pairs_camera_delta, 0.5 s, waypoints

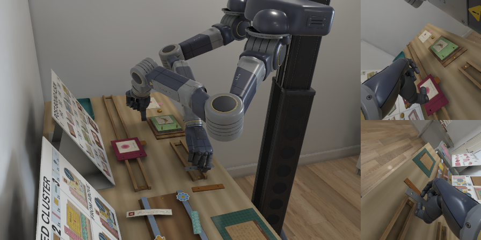R 58 158 1030, -16 91 38, 40 42 -82, 7, tips 18 31 107, 18 61 108, 6 44 63, -10 42 56, -22 42 51. L -136 -13 1137, -10 88 46, 24 47 -85, 26, tips 16 -18 106, 16 -75 108, 6 -44 74, -10 -40 66, -21 -39 60. Base. Camera 639, 4 -90 -44

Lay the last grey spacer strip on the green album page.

R: position x=-29 y=-54 z=+70 rotation rx=+0.6 ry=+1.2 rz=-0.1 grip=-7 thumb thumb_x=+0 thumb_y=+3 thumb_z=-2 index index_x=+1 index_y=-7 index_z=-3 middle middle_x=+0 middle_y=+0 middle_z=+0 ring ring_x=-1 ring_y=+1 ring_z=-1 little little_x=+0 little_y=+0 little_z=+0 | L: position x=+0 y=+0 z=+0 rotation rx=-0.1 ry=+0.0 rz=+0.0 grip=+1 thumb thumb_x=+0 thumb_y=+0 thumb_z=+0 middle middle_x=+0 middle_y=+0 middle_z=+0 ring ring_x=+0 ring_y=-1 ring_z=-1 little little_x=+0 little_y=+0 little_z=+0 | base forward=+0 left=+0 turn_left=+0.0
